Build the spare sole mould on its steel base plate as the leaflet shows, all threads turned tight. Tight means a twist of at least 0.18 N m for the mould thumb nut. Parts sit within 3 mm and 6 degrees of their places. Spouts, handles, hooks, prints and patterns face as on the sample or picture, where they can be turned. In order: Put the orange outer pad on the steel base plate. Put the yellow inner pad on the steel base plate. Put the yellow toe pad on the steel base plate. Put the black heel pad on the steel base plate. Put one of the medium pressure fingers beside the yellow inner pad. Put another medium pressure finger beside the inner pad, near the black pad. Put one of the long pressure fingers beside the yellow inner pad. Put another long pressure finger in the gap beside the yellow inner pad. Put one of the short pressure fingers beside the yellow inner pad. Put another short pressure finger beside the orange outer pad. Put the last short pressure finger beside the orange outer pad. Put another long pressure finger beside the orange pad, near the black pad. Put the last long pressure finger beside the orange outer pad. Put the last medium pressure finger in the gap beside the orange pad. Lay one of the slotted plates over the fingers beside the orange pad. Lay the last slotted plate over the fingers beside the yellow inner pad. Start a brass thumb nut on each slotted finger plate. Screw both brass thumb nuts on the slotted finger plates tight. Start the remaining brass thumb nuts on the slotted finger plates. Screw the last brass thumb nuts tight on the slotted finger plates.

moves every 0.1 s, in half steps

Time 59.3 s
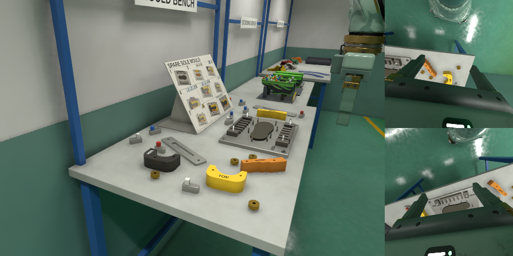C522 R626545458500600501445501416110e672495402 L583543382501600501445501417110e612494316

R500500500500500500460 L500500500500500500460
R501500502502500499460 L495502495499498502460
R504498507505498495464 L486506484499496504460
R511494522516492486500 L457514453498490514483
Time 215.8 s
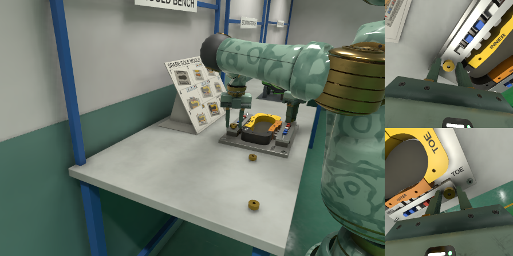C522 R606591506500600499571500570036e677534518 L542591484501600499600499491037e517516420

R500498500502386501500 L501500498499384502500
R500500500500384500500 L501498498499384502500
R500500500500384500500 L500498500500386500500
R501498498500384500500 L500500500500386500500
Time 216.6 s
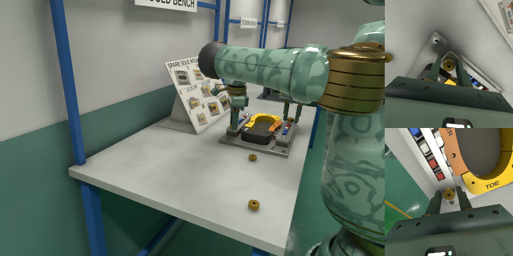C522 R606591506500600500417500556036e676527519 L542592484501600499489501599037e515520419

R500500500500384500500 L501500498500382500500
R500500500500384500500 L500500500500384500500
R501498498500384500500 L501500498498386499500
R502498499500388500500 L501498498498388499500
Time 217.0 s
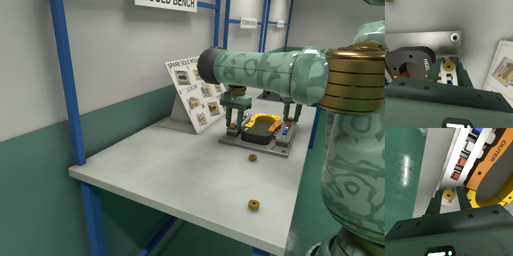C522 R606591506500600500403500477036e675525520 L542592484501600499420501559037e515524418

R502498501500408500500 L501498498500406500500
R500500500500436500464 L500500500500436500463
R501500498500486500500 L500500500500488500500
R501498498500536500500 L500498500500536500500
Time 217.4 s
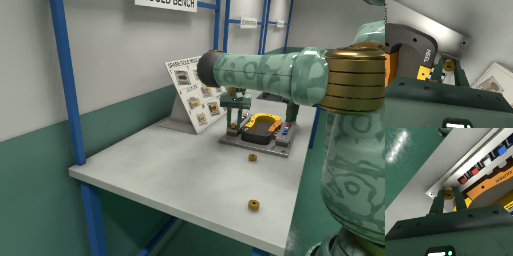C522 R606591507500600500415500448024e675523520 L542592484501600499405501532026e515526418

R499498498500578500500e500502500 L502498501500576500500
R499498498500604500500 L502498501500602500500
R499498498500614500500 L502498501500616500500
R499498498500616500500 L502498501500618500500
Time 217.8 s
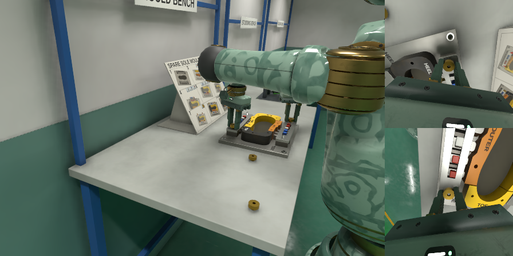C522 R606591507500600500400500507024e676525519 L542592484500600498441502581026e515523418

R499498498498618499500 L502498501502618501500
R499498498498620499500 L502498501500618500500
R501498498498618499500 L502498501501616498500
R501498498499618502500 L502498501501618498500
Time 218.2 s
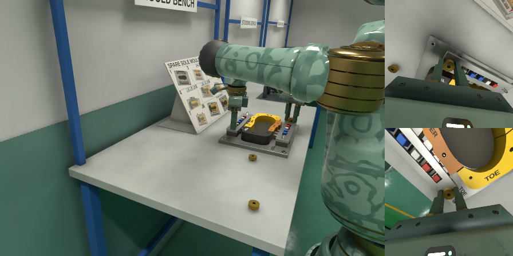C522 R606591507500600500439500579024e676528519 L542592484500600498521502598026e516519419

R499498496499616502500 L502498499502616499500
R499498496498618501500 L502498499502618501500
R499498496498618501500 L502498499502616499500
R499498496498618501500 L502498499502616499500
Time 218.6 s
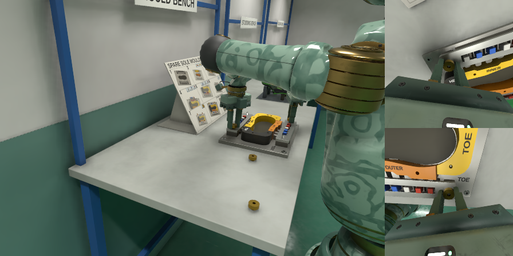C522 R606592507500600500528500596024e676532519 L542592484500600498591501541026e517517420

R499500496498618501500 L502500499501616498500
R499500496498616501500e502512499 L502500499501616498500
R499500496498614501500 L502500499501616498500
R499500496498616501500 L502500499501616498500
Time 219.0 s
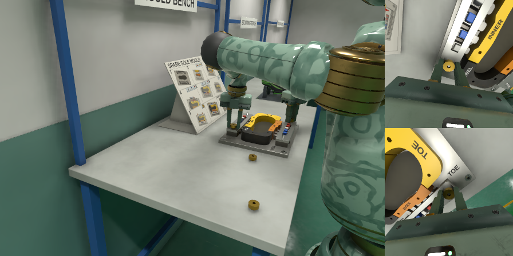C522 R606592507501600500585499553024e676534518 L542592484500600499595500470026e517515420

R499500496498616501500 L502500499501616498500
R499500496498618501500 L502500499501616498500
R499500496499618502500 L502500499501618498500
R499500496499618502500 L502500499501616498500
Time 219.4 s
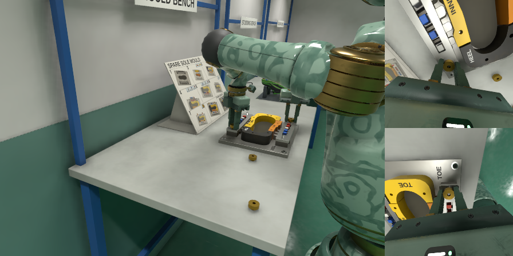C522 R606592507501600500596499473024e677539517 L542592484500600499542499409026e518513420

R499500496499616502500 L502500499499616498500
R499500496499616502500 L502500499498616499500
R499500496499616502500 L502500501500616500500
R499500496499616502500 L502500501500614500500
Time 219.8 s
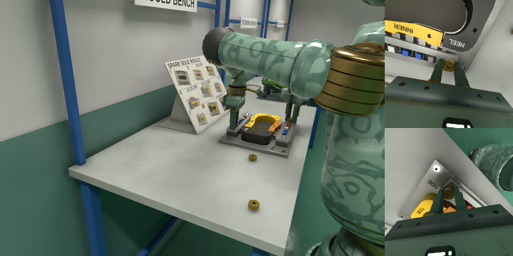C522 R606592507501600500536500407024e676543516 L542592484500600499451499413026e518512420

R499500496499618502500 L502500501500616500500
R501498498500490500500 L501498498500490500500
hold
hold
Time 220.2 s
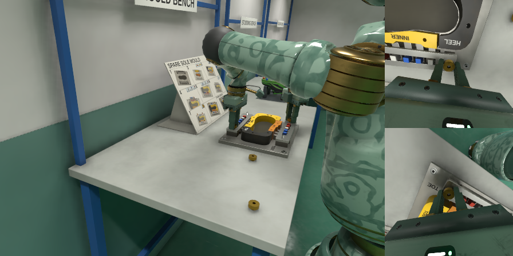C522 R606592507501600500529500404024e676544516 L542592484500600499446499416026e518512420

hold
hold
L500498500500508500500
L500498500500522500500
L500498500500558500500
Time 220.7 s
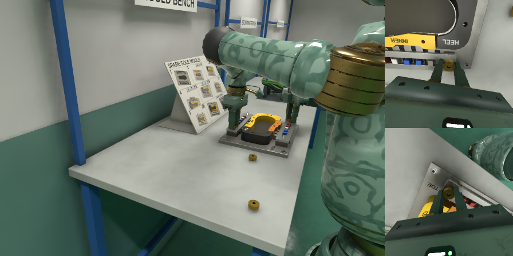C522 R606592507501600500530500404024e676544516 L542592484500600499437499422026e518512420

L500498500500590500500
L500500500500602500500
L500500500500590500500
L500500500500554500500
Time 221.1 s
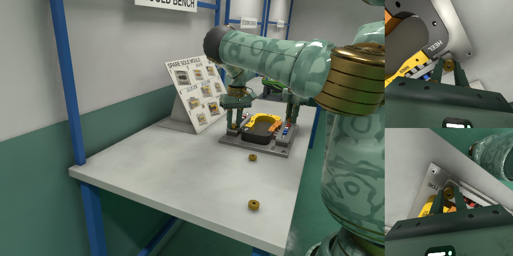C522 R606592507501600500530500405024e676544516 L542592484500600499404500471026e519511421

R501498498500500500500 L501498498500500500500
hold
hold
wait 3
R500498500500504500500 L500498500500502500500
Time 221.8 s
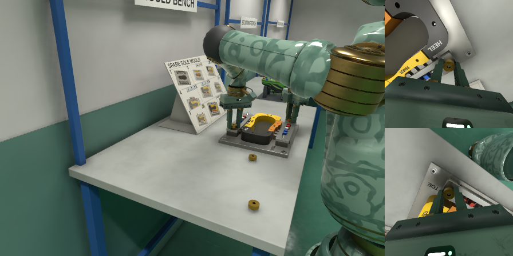C522 R606592507501600500530500405024e676544516 L542592484500600499404500472026e519511421

R500498500500508500500 L500498500500506500500
R500498500500510500500 L500498500500508500500
hold
hold
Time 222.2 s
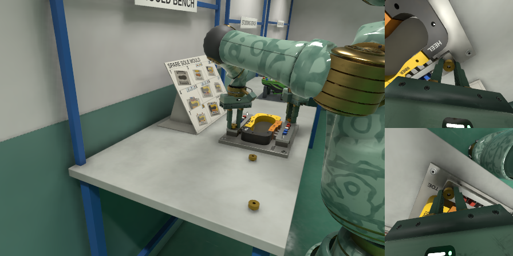C522 R606592507501600500527500404024e676544516 L542592484500600499404500473026e519511421

R501498498500504500514 L500498500500504500513
hold
hold
R500500500 L501500498
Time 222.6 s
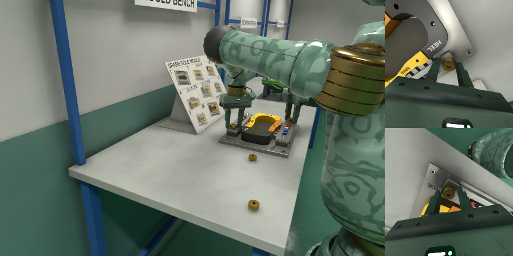C522 R606591507501600500526500403038e676545516 L542592484500600499403500475039e519511421

R500498500 L501498498
R500492500 L501492498
R501482498 L501482498
R502464499 L501464498
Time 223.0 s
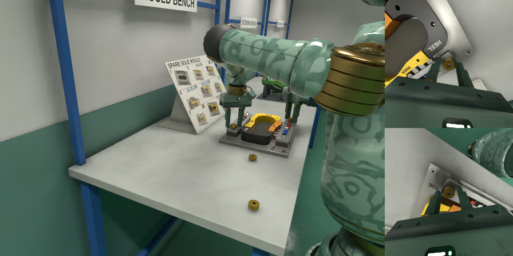C522 R606590507501600500525500403038e676544516 L542590484500600499403500475039e519510421

R501452498 L501452498
R501458498 L502458499
R500474500 L501474498
R500486500 L500488500
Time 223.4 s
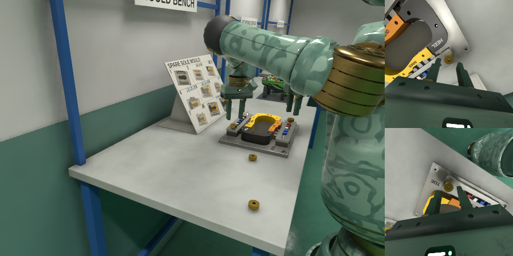C522 R606583507501600500525500403038e675540517 L542583484500600499403500475039e519505419

hold
hold
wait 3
B500496506
B499489515
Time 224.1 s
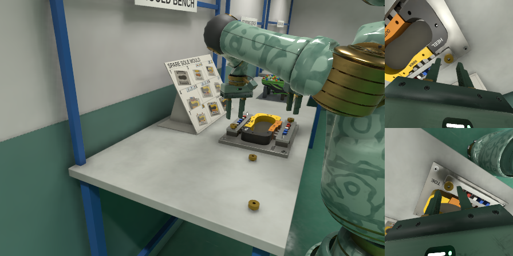C522 R605581507501600500526500403038e675540518 L542582484500600499403500475039e519505419

R502500501 L502498501 B498480527
B498472537
B499465547
B499459555
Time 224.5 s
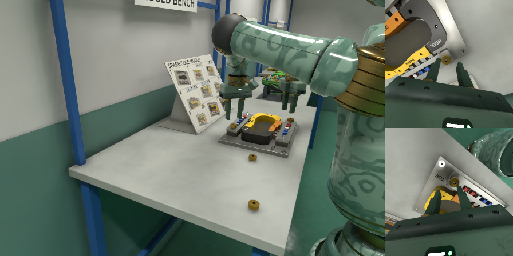C522 R602581511501600500535500406038e670540529 L541582482501600499406500465039e524505415

B498454562
B498449568
B498446571
B499445574
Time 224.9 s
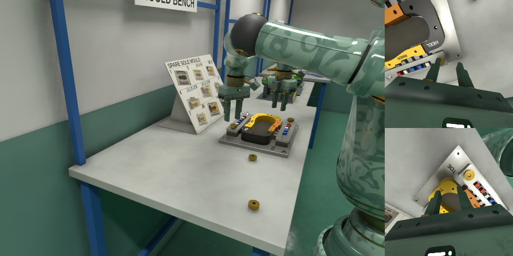C522 R595581517501600501550500413038e656540548 L539582478501600499413500450039e535505409

B499444575
B499446572
B499448569
B499452564
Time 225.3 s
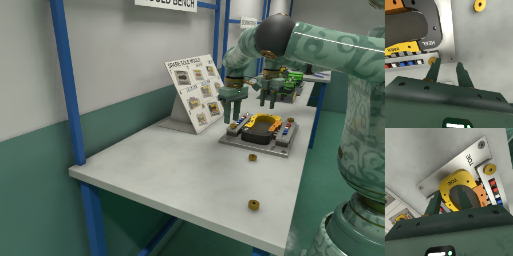C522 R582582524501600501569500428038e638540567 L538582473501600499428500431039e549505405

B498457557
B498463549
B498470540
B499478530
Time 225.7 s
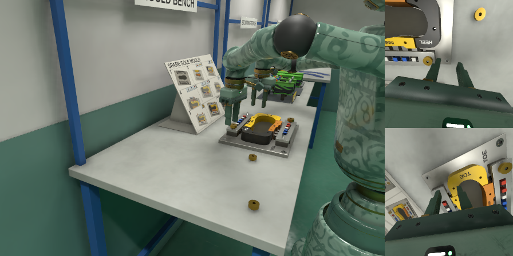C522 R574582527501600501579500439038e623540577 L538582470501600499439500421039e558505404

B499486520
hold
hold
hold
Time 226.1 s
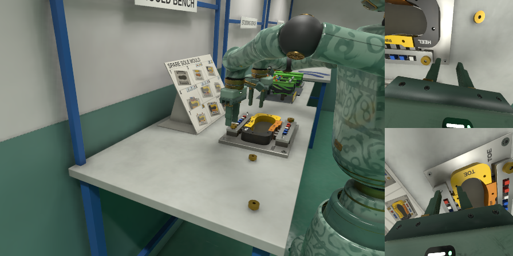C522 R572582527501600501581500442038e619540579 L538582468501600499441500419039e561505404

hold
hold
hold
hold
R501498496500494500509 L501498496500496500509
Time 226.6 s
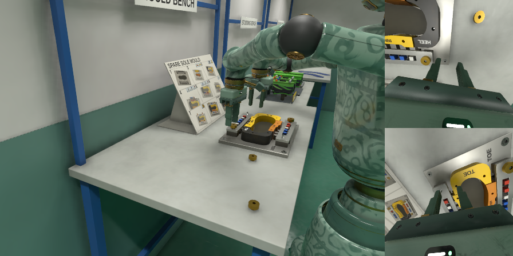C522 R572582527500600501581500442038e619540579 L538582468501600499441500419039e561505404

R498500491500482500500 L502498492500488500500
R496500478500460500500 L502500480500470500500
R493498467500438500500 L500500469500450500500
R491498458500422500500 L502498457500434500500
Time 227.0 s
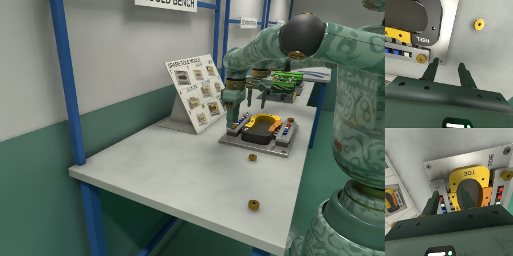C522 R571582523501600501594500465047e615539577 L538582465501600499459500409048e560504400

R488498453500412500500 L503498451500426500500
R489498451499410502500 L502500449500422500500
R489498451499408502500 L502500449500418500500
R491498452500408500500 L502498449500418500500
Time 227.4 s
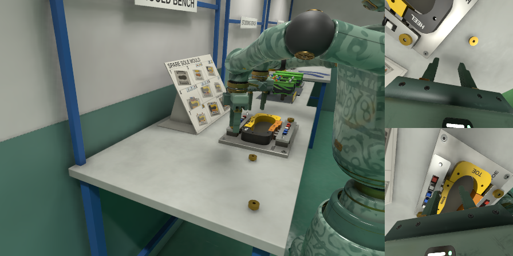C522 R569582513500600501596500529047e607537573 L538582454501600500514499401048e560503390

R491498452500410500500 L502498449500420500500
R489498451500410500500 L502500449500420500500
R491500452500410500500 L502500449500420500500
R488500453500408500500 L502498449500418500500
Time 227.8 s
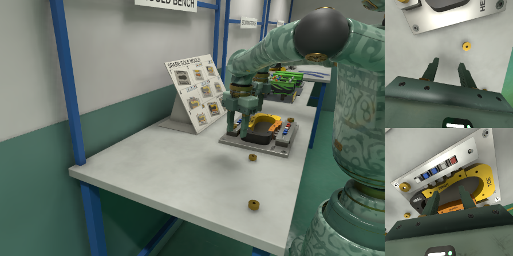C522 R566582503500600501558499581047e598534566 L539582444501600500566500425048e561503379

R491498452500408500500 L502498449500420500500
R490498454500410500500 L502500449501420498500
R491498452498410499500 L502500449501420498500
R489498451498410499500 L502500449500420500500
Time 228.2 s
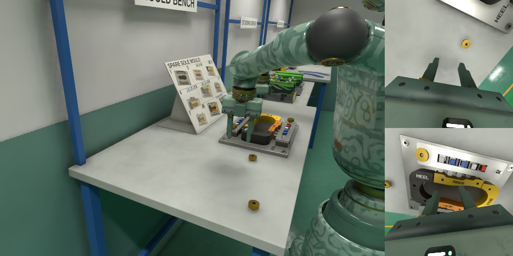C522 R564582493501600501496499600047e590529559 L539582433501600501596499474048e563504368

R491498452499408502500 L502498449498420499500
R490500454499408502500 L502498449498418499500
R491500452500408500500 L504498449500418500500
R488498453500410500500 L504500449500420500500
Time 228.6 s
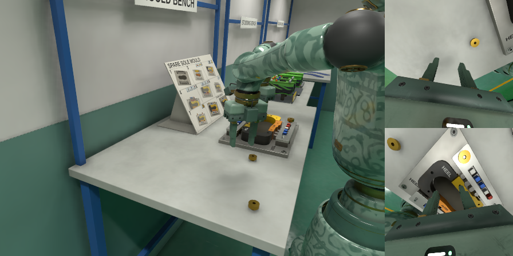C522 R562582483500600501435500576047e584525551 L539582422501600500595499532048e566505359

R490498454498410499500 L502500449500420500500e520500460
R490498454498410499500 L502498451500420500500
R491498452500408500500 L502498451500420500500
R491500452500408500500 L502498449501420498500
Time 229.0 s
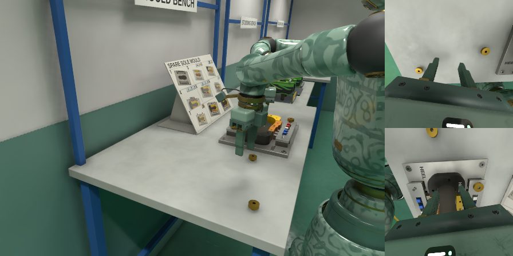C522 R560582473501600500402501521047e579520541 L539582412500600500562500578048e571505350

R489498451499410502500e481488455 L502500449501420498500
R488498453499410502500 L502500449498420499500
R490498454500410500500 L502500449498420499500
R490498454500408500500 L504498449500420500500
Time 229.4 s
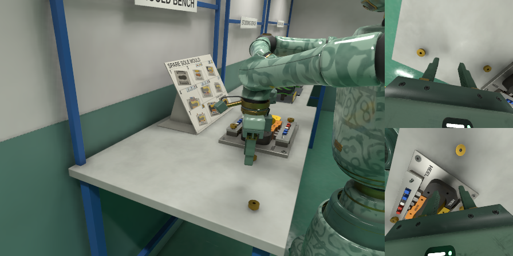C522 R557582463500600501410500457047e575517531 L540582401501600500509500600048e576508341

R491498452500408500500 L504498449500420500500
R491500452500410500500 L502498449498420499500
R490500454500408500500 L502500449498420499500e527506472
R490498454498408499500 L502500449500420500500e528504473
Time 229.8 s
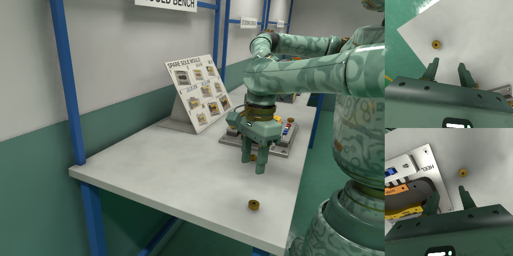C522 R555582453500600501456501410047e573513521 L540582390501600500452501588048e582510334

R490498454498410499500 L503500451500422500500
R492502456500414500500 L502506455500430500500
R491508460499422502500 L500514463500442500500
R494526471499442502500 L501530475500460500500
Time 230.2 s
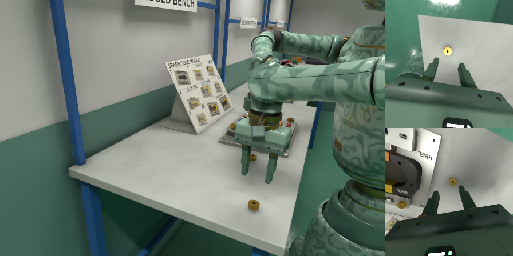C522 R553583444500600500516500401047e573511511 L541583381501600500416501554048e588513329

R497542482500466500500 L501542488500478500500
R500542494500486500500 L501538496
R501528498e498526499 L501524498
R502512501 L502508501
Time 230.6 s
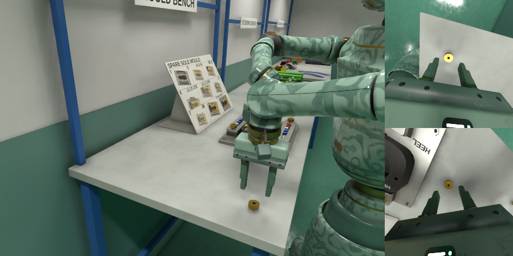C522 R552590441500600500531500405047e573516507 L540591379501600500411501545048e588516328

R502504501
hold
hold
R500502500 L502504501
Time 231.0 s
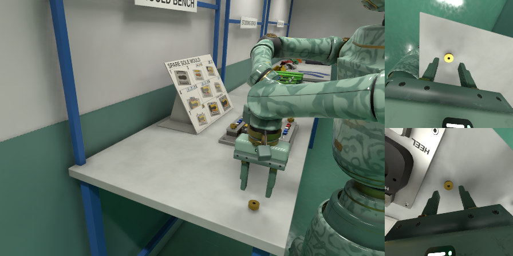C522 R552591441500600500531500405047e572517508 L541591379501600500411501545048e588516328

R500508500 L502510501
R500522500 L502522501
R501536502 L499534502
R501544502 L499542502
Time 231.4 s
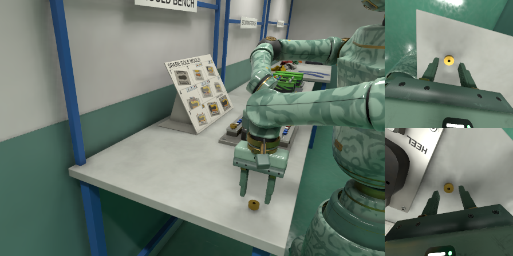C522 R552597442500600501531500405047e572520507 L541597379501600500411501545048e587518329

R500540500 L502540501
R502528499 L502528499
R502516501 L502516501500500500500
hold
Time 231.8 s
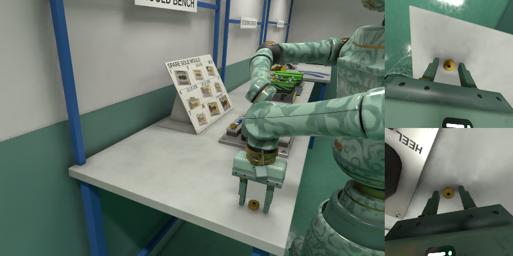C522 R552602442500600500531500405047e572524506 L541602380501600500411501545048e586521330

hold
hold
R500498500500500500460 L501498498500500500460
R500498500500500500460 L501498498500500500460
R500498500500500500460 L500500500500500500464
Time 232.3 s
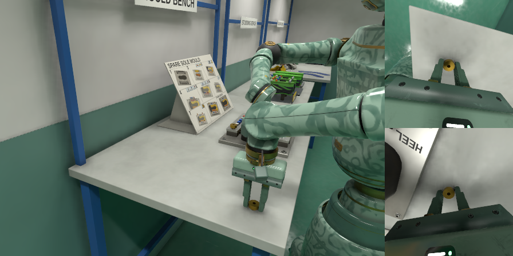C522 R552602442500600500531500405024e573524506 L541602379501600500411501545026e586521330

R502500501499500502490
R502498501499500502490 L502498501
R502492501500500500490 L502490501
R499478502 L501476502
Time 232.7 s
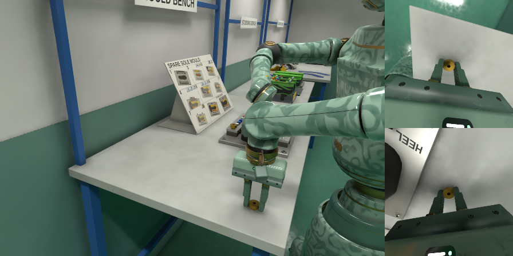C522 R552602442500600500531500405024e572523507 L541602379501600500411501545026e586521330

R502452507 L506446510500498500500e502474499
R505428520 L512420522e505464497
R509414548500502500500 L528412549500496500500e496460507
R512420576500504500500 L542422578500492500500e479466523
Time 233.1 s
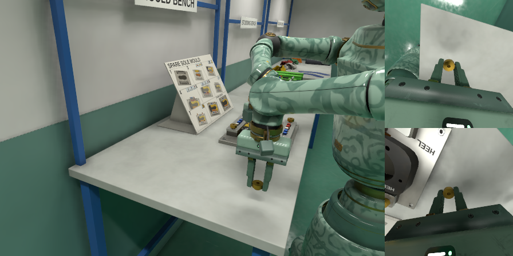C522 R553591444500600500531500405024e573514513 L542590383501600500410501544026e587514330

R515444602501506498500 L552450602498490499500
R518470619501508498500 L560476612501490498500
R518490626501508498500 L560492617501490498500
R518498626501508498500 L562498617502490501500
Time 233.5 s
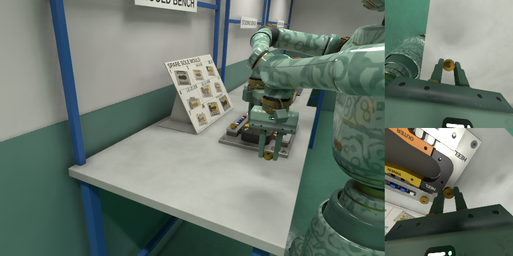C522 R556581469500600499526500403024e578508536 L554581406501600499407501537026e577511340

R518500626501508498500 L564500620502490501500
R518500626502508499500 L562500617502490499500
R518500626502508501500 L562500617501490498500e444506611
R518500626502508501500 L562500617501488498500e452506619
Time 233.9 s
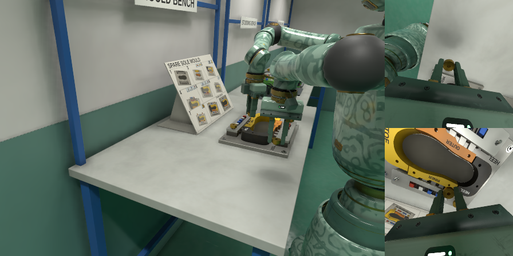C522 R559581495500600499520500402024e590506557 L567581430501600499405501530026e564513360

R520500626501508498500 L562498619502488501500
R520498622501508498500 L560498617502490501500
R518500611502508499500 L559500608502490499500
R515504594502506501500 L549502593502492499500
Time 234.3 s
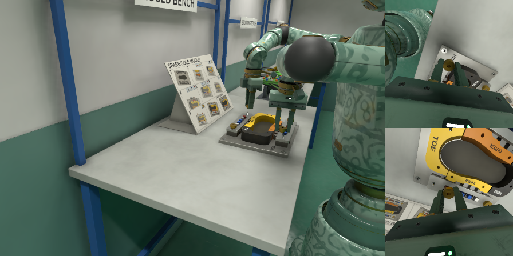C522 R563581519500600499515499401024e607507574 L579581454501600498403501522026e558515386

R510514561 L534512564502494501500
R503524532502502501500 L519524536
R501528511 L506528514
R499522502 L501524502
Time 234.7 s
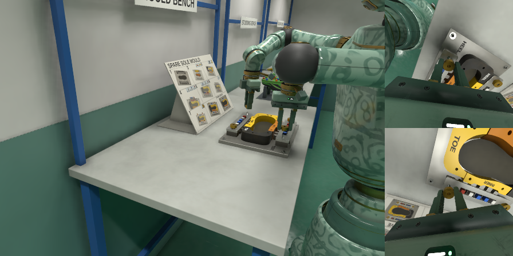C522 R564585528500600500513500401024e612510578 L584585463500600499402501520026e558519397

R502512501
L502504501
hold
R501498498
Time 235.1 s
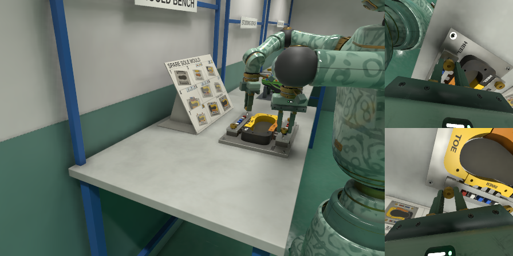C522 R564587528500600500513500401024e612510578 L584587463500600499402501520026e558520397

hold
hold
R500502500 L501502498
R500506500 L501506498
R500508500 L501508498
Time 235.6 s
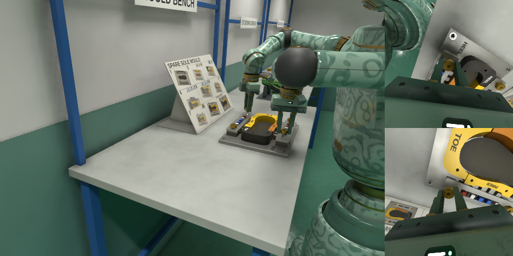C522 R564588528500600500513500401024e612511577 L584588463500600499402501520026e558521397

R501506498 L500508500
R501506498 L500508500
R502506501
L500502500
